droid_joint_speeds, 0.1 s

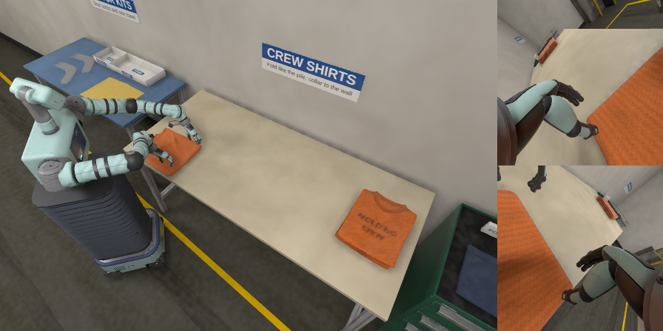R joints 92 16 -96 93 94 -113 172, 446 26 86, 0 0 -100, 84 -54 0, 50, tips 13 8 105, 18 70 106, 4 71 105. L joints 57 37 -41 66 92 -67 -7, 617 163 83, 0 0 -100, -65 76 0, 50, tips 13 -8 104, 18 -70 105, 4 -71 105. Torso joints 277. Base. Camera 698 -1112 1317, 12 63 -77, 97 -23 -3

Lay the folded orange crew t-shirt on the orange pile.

[0.84, -0.20, -0.93, -0.17, 0.43, 1.14, 0.02, 0.38, 0.000, 0.000, 0.000, 0.000, 0.000, 0.000, 0.000, 0.000, 0.000, 0.05, -0.11, -0.01, -0.16, -0.02, 0.04, -0.07, 0.38, 0.000, 0.000, 0.000, 0.000, 0.000, 0.000, 0.000, 0.000, 0.000, -0.003, 0.000, 0.000, 0.00]
